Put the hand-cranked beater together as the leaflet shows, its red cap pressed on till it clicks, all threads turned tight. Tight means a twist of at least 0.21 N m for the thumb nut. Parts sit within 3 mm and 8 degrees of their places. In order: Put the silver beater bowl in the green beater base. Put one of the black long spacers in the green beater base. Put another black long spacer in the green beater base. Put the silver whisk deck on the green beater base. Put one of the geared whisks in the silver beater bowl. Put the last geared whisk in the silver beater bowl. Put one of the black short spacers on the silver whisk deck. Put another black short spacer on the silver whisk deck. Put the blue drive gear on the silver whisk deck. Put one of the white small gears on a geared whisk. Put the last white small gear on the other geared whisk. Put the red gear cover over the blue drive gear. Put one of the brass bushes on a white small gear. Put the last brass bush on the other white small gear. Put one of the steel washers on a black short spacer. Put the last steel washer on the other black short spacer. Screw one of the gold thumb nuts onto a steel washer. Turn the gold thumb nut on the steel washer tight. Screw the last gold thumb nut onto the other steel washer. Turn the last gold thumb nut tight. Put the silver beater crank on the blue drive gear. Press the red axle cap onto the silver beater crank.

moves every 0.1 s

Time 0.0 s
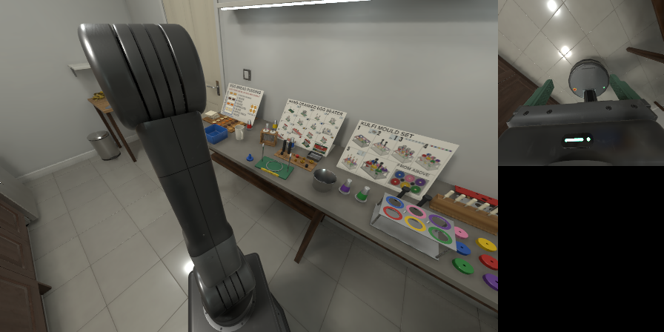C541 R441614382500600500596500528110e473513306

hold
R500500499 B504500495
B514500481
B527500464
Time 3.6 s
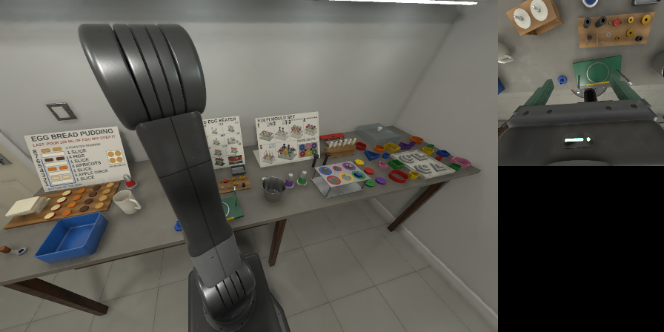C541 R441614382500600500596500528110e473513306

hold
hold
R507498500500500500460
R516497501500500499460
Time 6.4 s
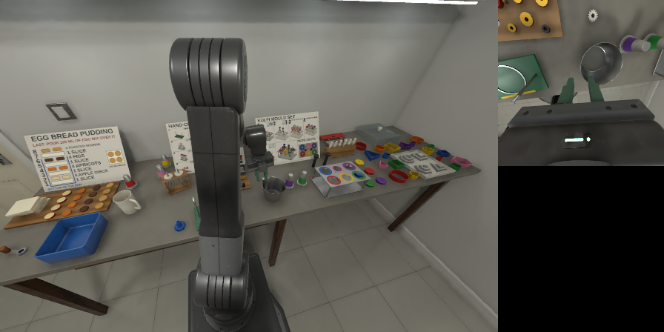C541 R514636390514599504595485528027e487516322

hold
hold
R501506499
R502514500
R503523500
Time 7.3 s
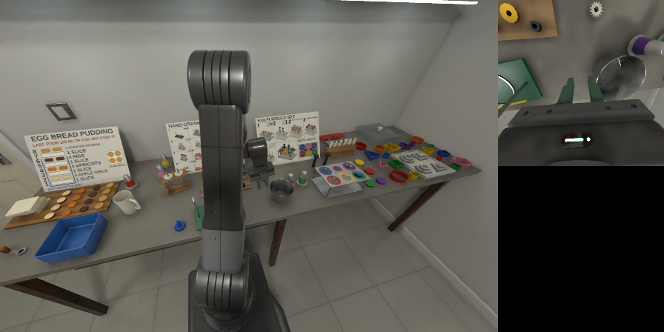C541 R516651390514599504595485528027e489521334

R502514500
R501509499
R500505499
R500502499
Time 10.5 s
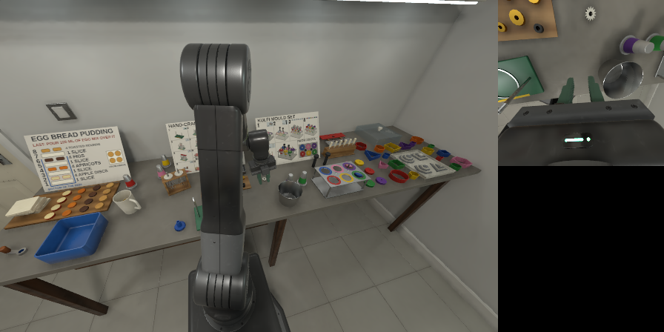C541 R517642391514599504595485528027e488518327

R508497495
R518497492
R526498489
R529500487
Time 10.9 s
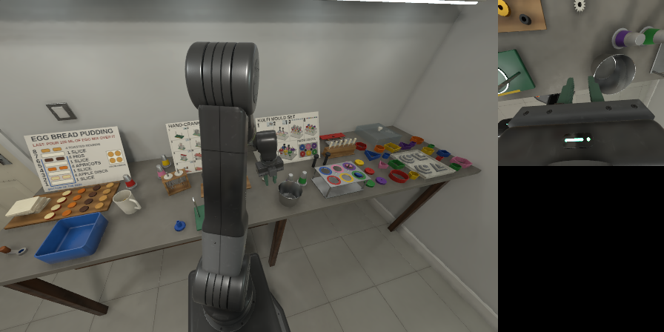C541 R526641387514599504595486528027e491518325

R527501488
R520502491
R512502494
R505502497
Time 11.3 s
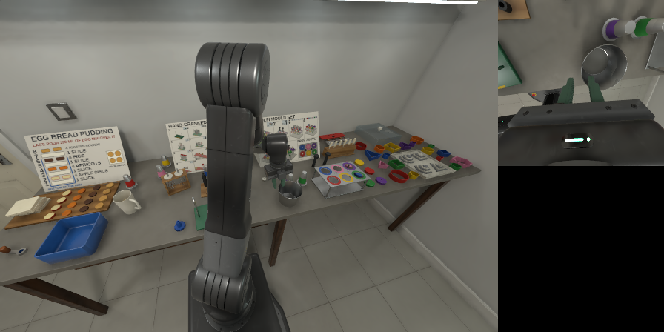C541 R534642384514599504595486528027e495518325

hold
hold
R499499499
R499500499
R501507499
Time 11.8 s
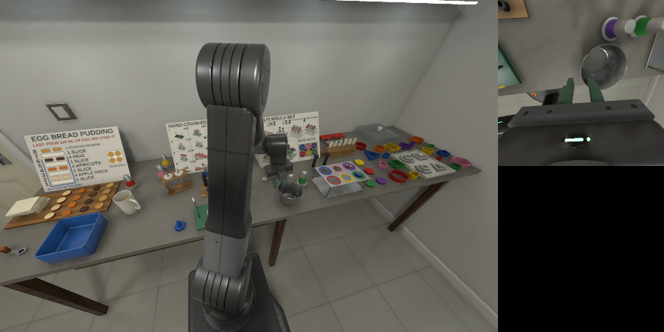C541 R534643384514599504595485528027e495518325

R502514499
R503520499
R503523499
R503521500
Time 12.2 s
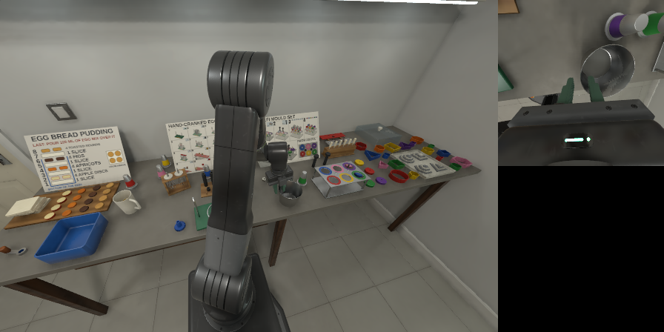C541 R536652384514599504595486528027e497521331

R502517500
R501511499
R500506499
hold
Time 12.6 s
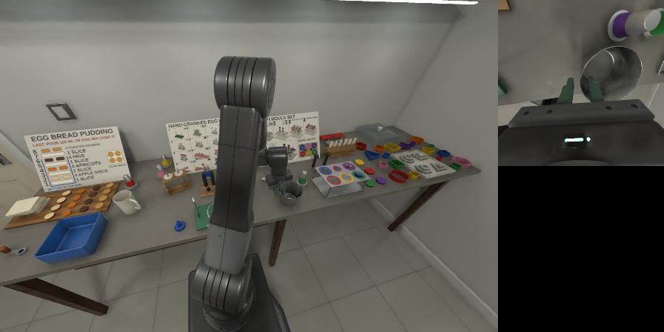C541 R536656384514599504595485528027e499523336

hold
R500499499500500500473
hold
hold
hold
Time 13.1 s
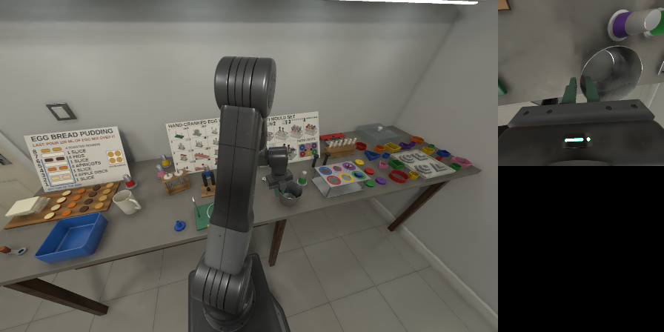C541 R536656384514599504595486528016e499523336

hold
hold
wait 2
R499493499
R499483499
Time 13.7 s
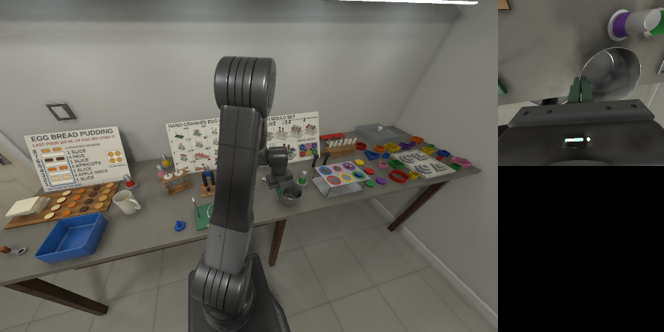C541 R536655384514599504595486528002e499523335

R499470499
R499460500
R499455499
R497453499
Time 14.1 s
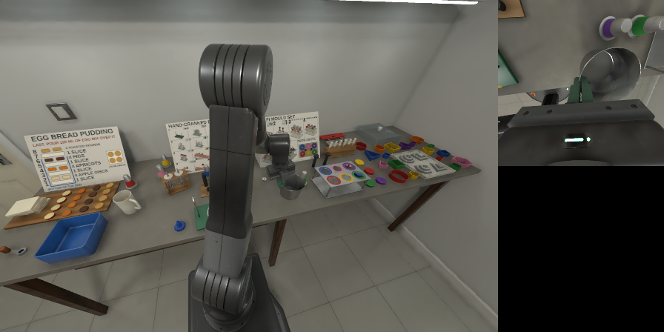C541 R536640384514599504595486528002e496518324

R490452498500501500500
R481452496500502500500
R469459494500504500500
R459468493500505500500
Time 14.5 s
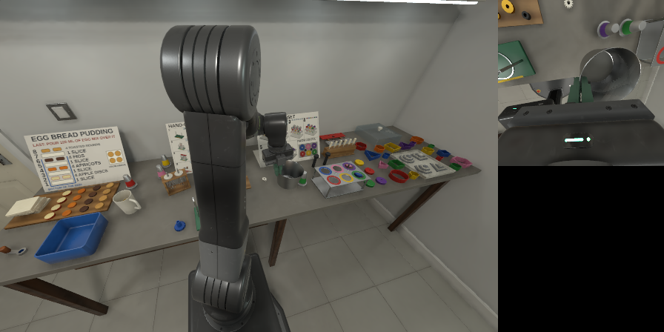C541 R530622383514599504596486526002e490513309

R452479492500505500500
R448488491500506500500
R446495491500506500500
R446498490500506500500
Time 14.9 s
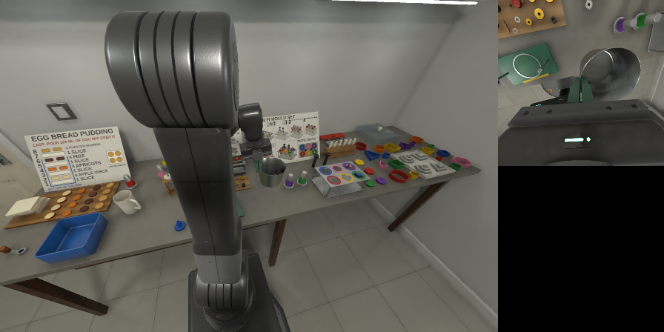C541 R507614379515599502598485516002e485511298

R446500490500506501500
R446500490500506501500
R446500491500506500500
R446501491500506500500
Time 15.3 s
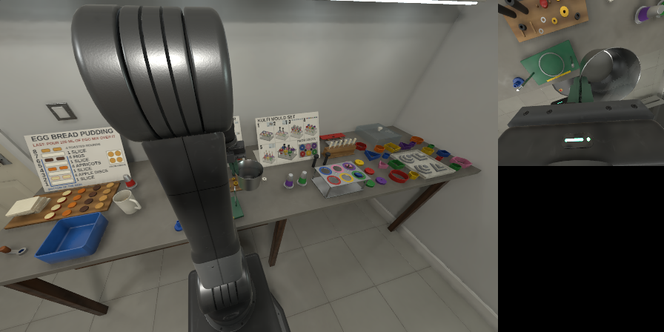C541 R486613375515599501599485508002e483511294

R446501491500506501500
R446501491500506501500
R448501491500506501500
R453501492500505501500
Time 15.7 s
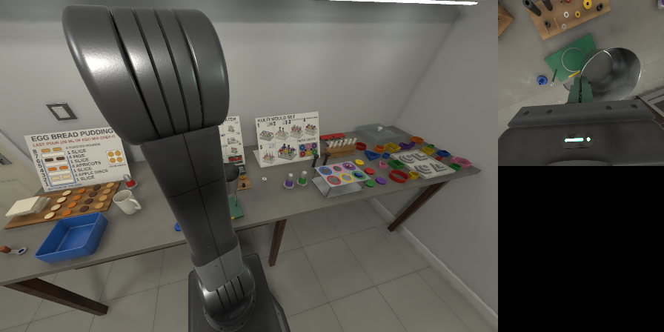C541 R461613370515599500599485498002e481511295

R466502494499504500500
R479503496499503500500
R490503499
hold
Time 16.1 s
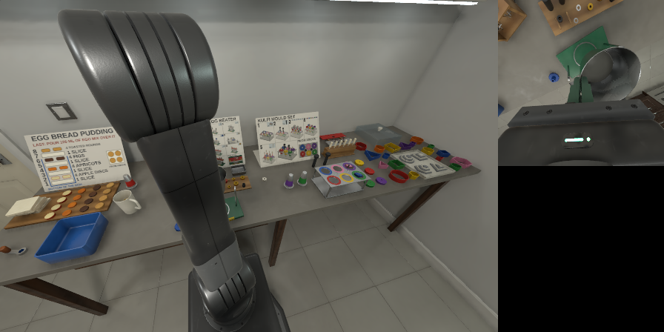C541 R450614368515599498599485494002e478511297

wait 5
R501500500
hold
hold
hold
R501506500
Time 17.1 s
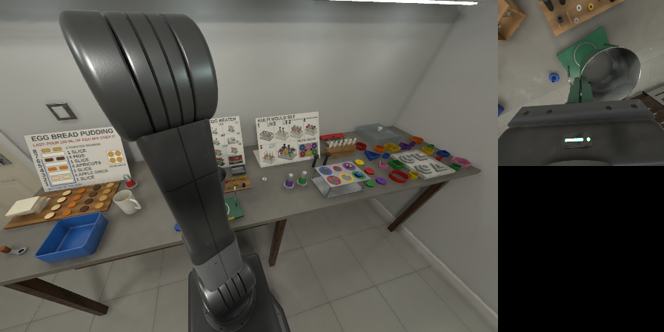C541 R450615368514599498599485494002e477511297

R502516500
R503529501
R503538502
R502543501
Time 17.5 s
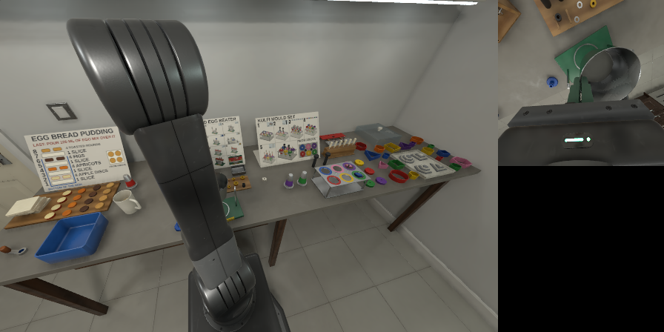C541 R451627369514599498599485494002e473512303

R501543500
R500541499
R500537499
R501528499
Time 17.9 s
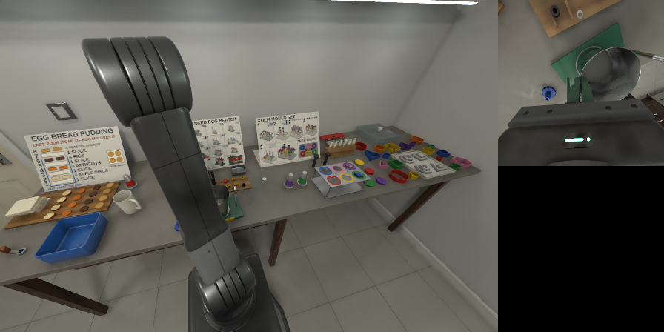C541 R451643369515599498599485494002e464516315

R501518499
R501512500
R501510499
R500505499
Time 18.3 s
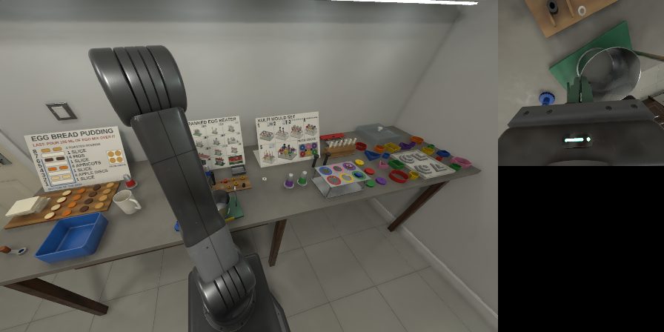C541 R451652369515599498599485494002e461519320

R501502499
hold
hold
R501499500500500500500
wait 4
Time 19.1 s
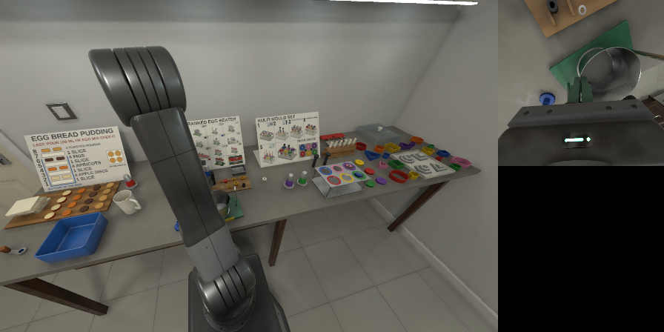C541 R451652369515599498599485494002e460519320

hold
hold
hold
R501500500500500500517
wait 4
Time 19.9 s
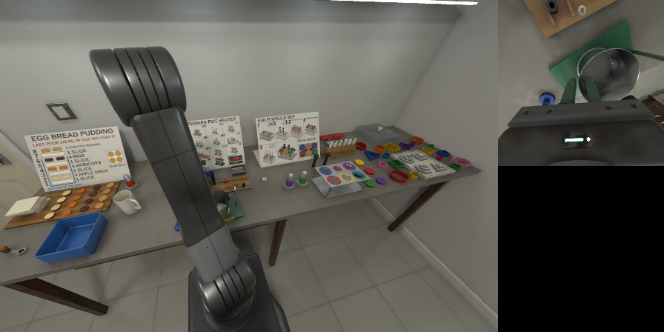C541 R451652369515599498599485494019e460519320

R500499499
R500498499
R501494499
R502487500501499500500
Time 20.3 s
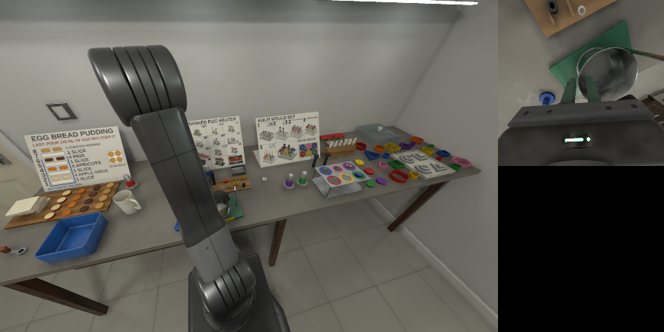C541 R451651369515599498599485494019e461518319

R501475501
R499467505500499501515
R495469520500495503500
R492478535500491504500
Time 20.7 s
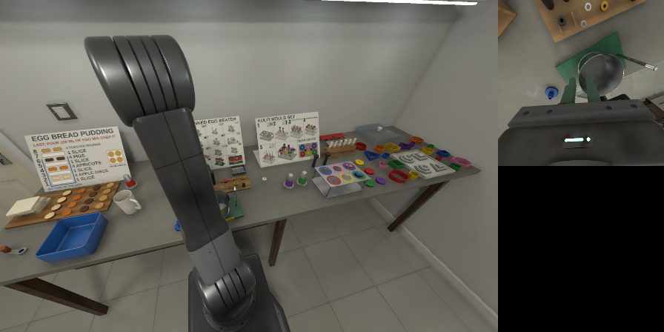C541 R449638375512599500599488499019e466515313

R489489544500490504500
R488496547500489504500
R488500548500488505500
R488501547500488505500
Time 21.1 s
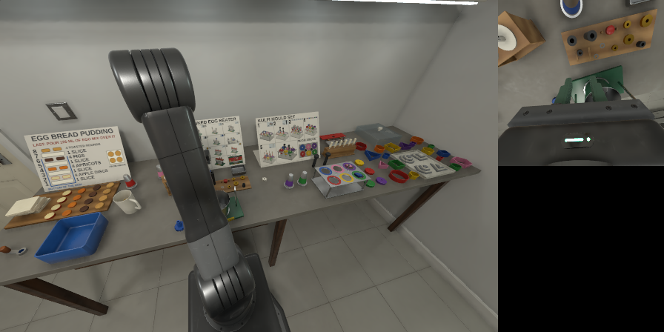C541 R445636393506600500599494514034e463520324

R489502542500489504500
R491504536500491504500
R494506524500494503500
R498506512
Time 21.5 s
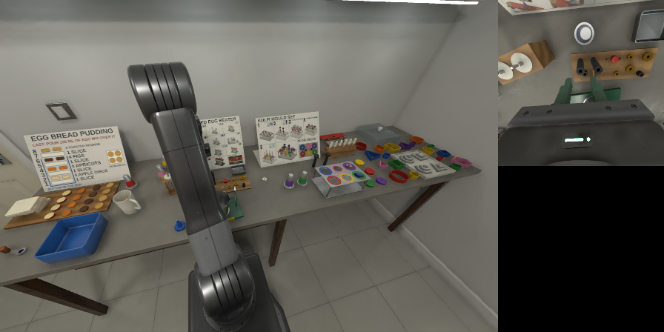C541 R440639409501600499596500528034e460526335

R499503503501499501500
hold
hold
hold
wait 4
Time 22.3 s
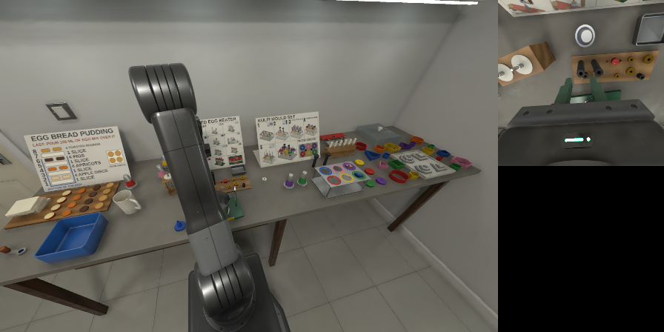C541 R440639409500600500596500529034e460526337

R500506500
R500514500
R500521500
R500523500
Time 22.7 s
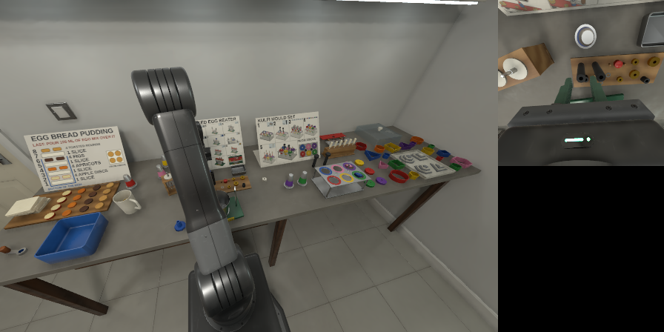C541 R440646410500600500596500529034e458529339

R500521499
R500517499
R500511499
R501506499
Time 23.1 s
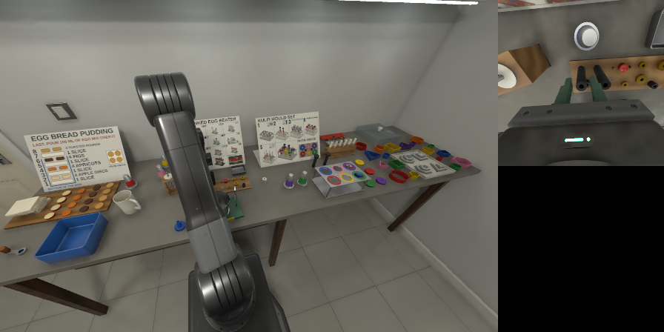C541 R440653410500600500596500529034e456532343

hold
hold
R500499499500500500466
hold
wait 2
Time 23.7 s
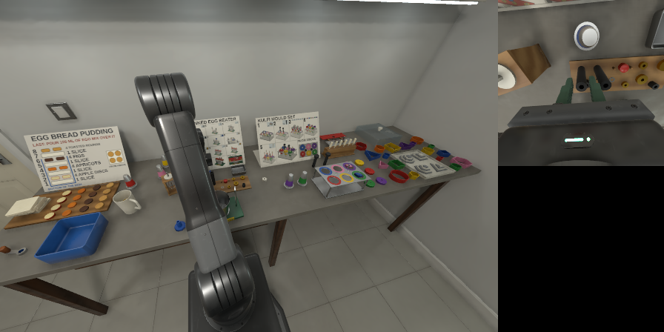C541 R440653410500600500596500529030e456532343

hold
hold
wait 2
R501493500
R501486499
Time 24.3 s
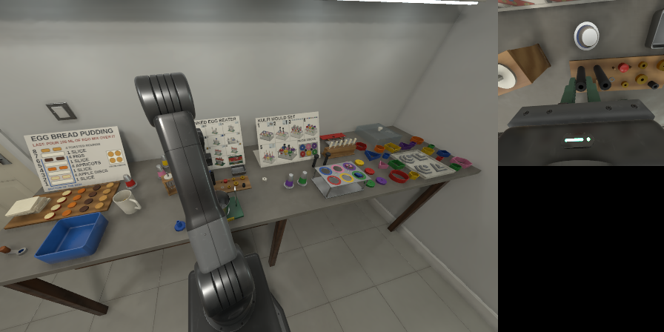C541 R440653410500600500596500529019e456531343

R501476499
R500469498
R500460495
R501455490
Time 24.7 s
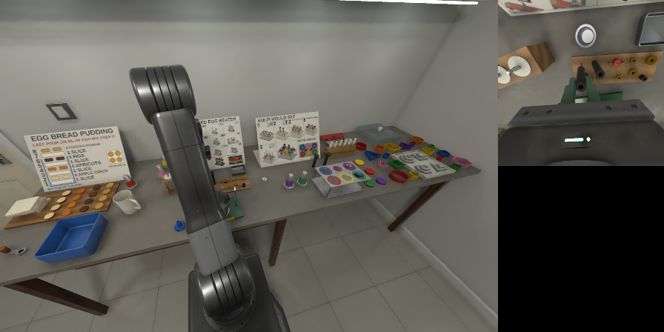C541 R440640409500600500596500529019e460526336

R502454483
R502457476
R502463468
R502470461
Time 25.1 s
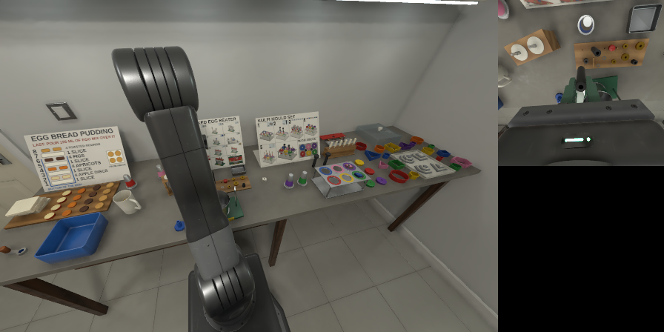C541 R440621399500600501596500529019e466518321

R503477456
R503484453
R503490451
R503494450
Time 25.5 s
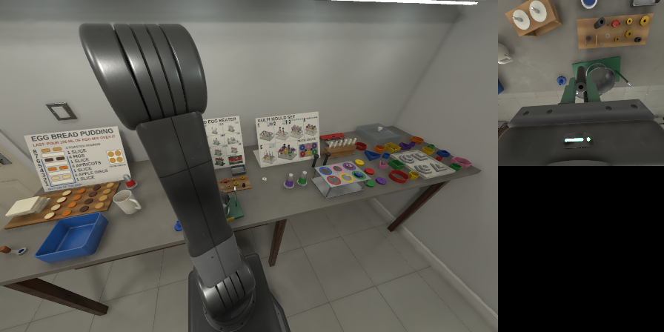C541 R442614380500600501596500529019e474512303

R503497453
R503500458
R502502470
R502503482
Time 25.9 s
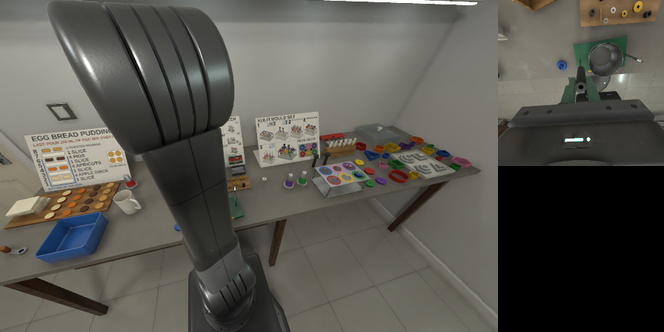C541 R443613362500600501596500529019e482510291

R501502492
hold
hold
R500500500
hold
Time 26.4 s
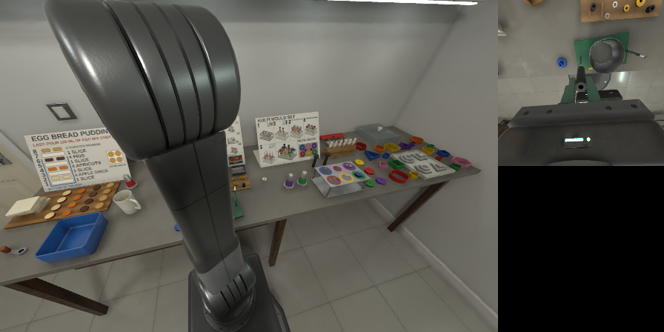C541 R443614360500600500596500529019e483510289

hold
R500500500
hold
R500500500
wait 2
R500504500
R499509501
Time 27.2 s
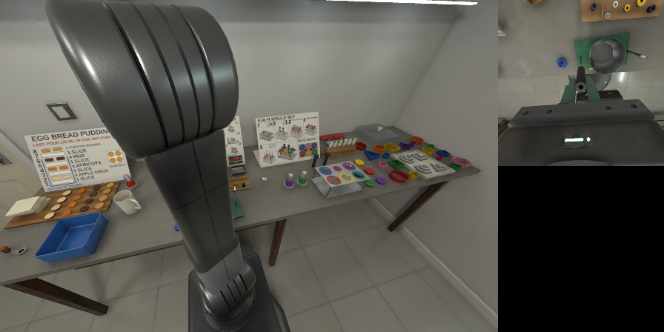C541 R443615360500600500596500529019e483510290

R499510501
R500509500
R501506500
hold
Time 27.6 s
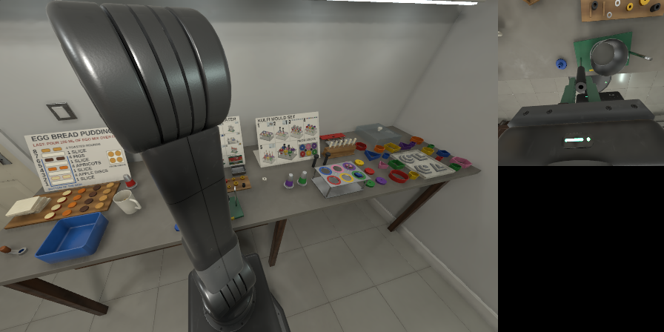C541 R443619360500600500596500529019e481510292

hold
R500499500
R500500500
R500506500
R501514500
R501524500
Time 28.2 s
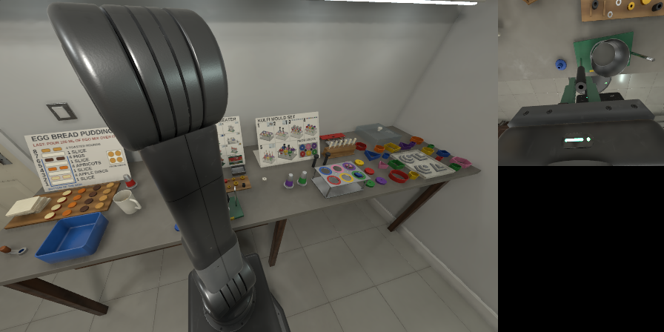C541 R443622360500600500596500529019e480511294

R500530500
R500537500
R500535500
R500534500
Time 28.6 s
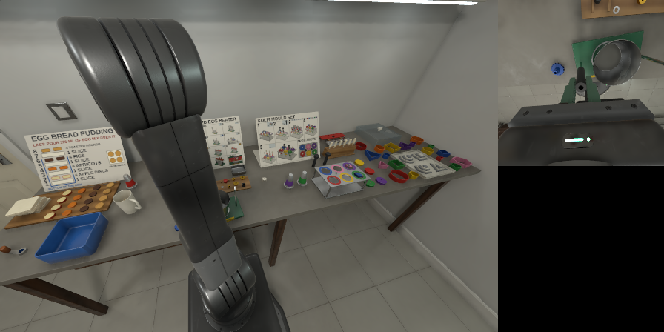C541 R443636360500600500596500529019e473512302

R501532500
R501529500
R500525500
R500518501
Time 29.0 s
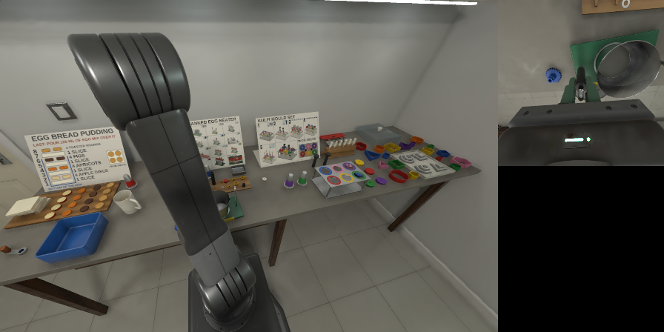C541 R443649360500600501596500529019e465515311

R500511501
R500505500
hold
hold
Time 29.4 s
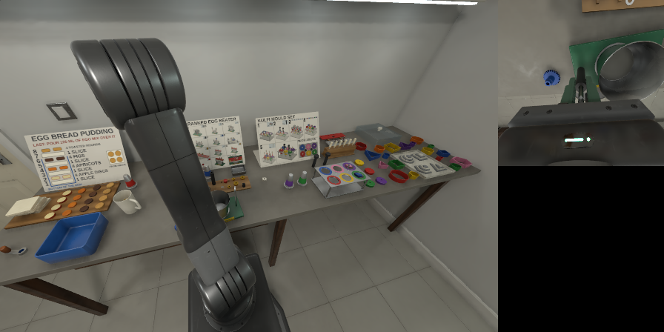C541 R443652360500600501596500529019e463516313

hold
R501500501500500500512
hold
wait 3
R500499499
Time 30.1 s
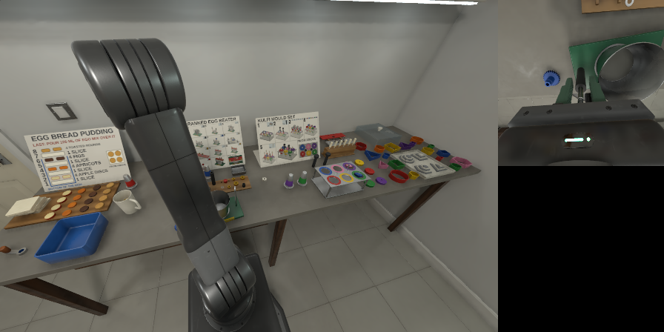C541 R443652361500600501596500529031e463516313

R500496499
R500490499
R501479500
R501467501
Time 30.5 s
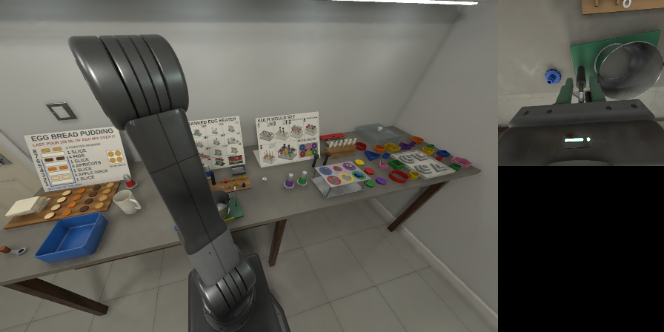C541 R443647360500600501596500529031e466515309

R503463510500500500503
R504467526
R506477539
R507490547
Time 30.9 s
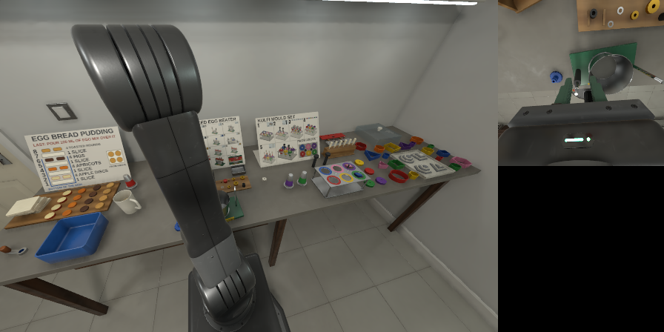C541 R444634371500600501596500529034e471513307

R508497550
R508500551
R508500550500500500500
R507500550
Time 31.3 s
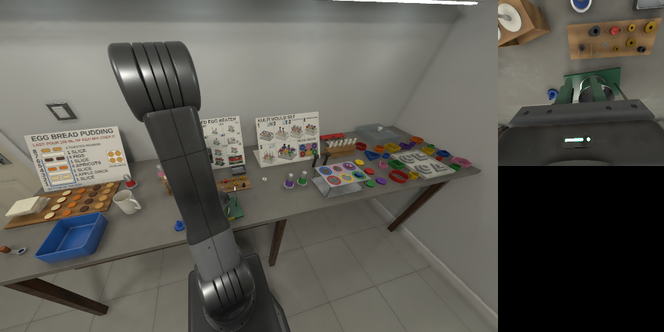C541 R447633390500600500596500529034e467518322

R507503547
R507509543
R506513532
R503513517
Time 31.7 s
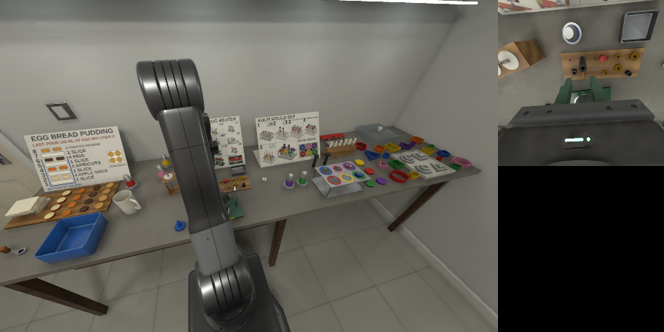C541 R450637411500600499596500529034e464525336

R501509505
R500504500
hold
hold
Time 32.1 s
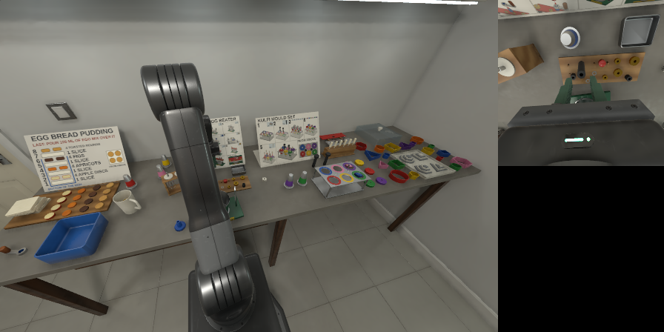C541 R450639413500600500596500529034e464527339

hold
hold
R501499499
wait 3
R500506498
R500515498
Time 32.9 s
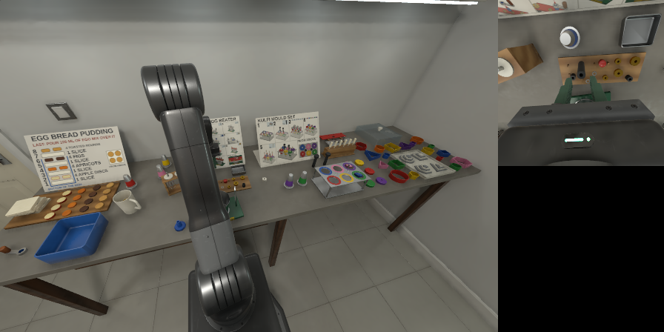C541 R450641412500600500596500529034e463527339

R500521499
R500523499
R501521499
R501516499
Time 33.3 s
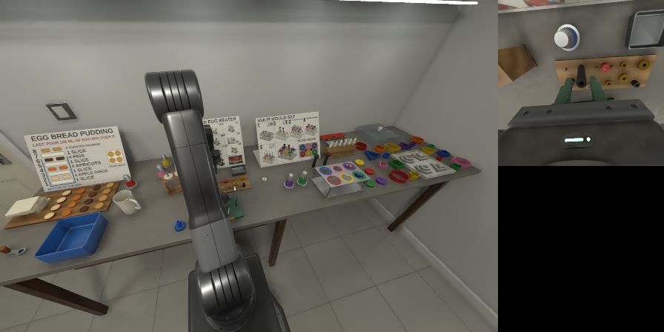C541 R450650412500600500596500529034e461530344

R500510499
R500506499
hold
R501500499
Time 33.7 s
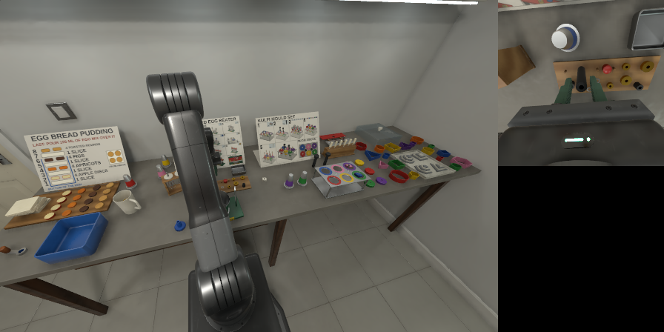C541 R450654412500600500596500529034e461532345

R501499499500500500466
hold
hold
hold
hold
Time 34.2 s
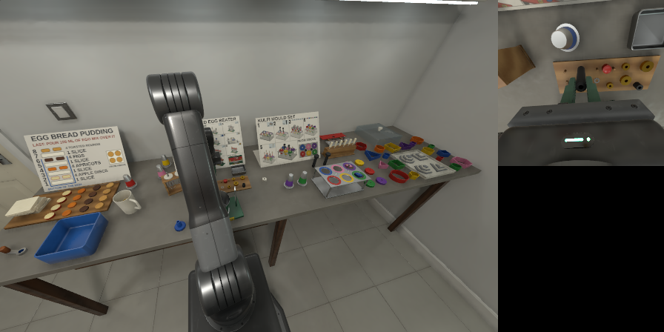C541 R450653412500600500596500529019e461532345

hold
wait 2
R500493499
R500486499
R500476499
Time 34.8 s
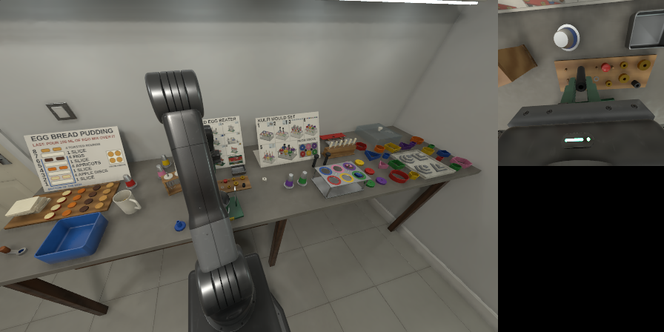C541 R450649412500600500596500529019e461530344

R501469498
R503460496
R507455493
R512454487
